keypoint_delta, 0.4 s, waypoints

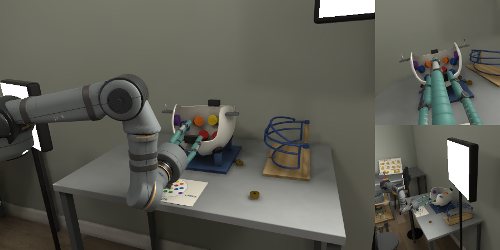R -13 290 866, 38 -18 91, 76 -49 -42, 56. Base. Camera 437, -2 29 96, 100 7 0

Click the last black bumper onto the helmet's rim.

R500498499491506505508495495 B500500500
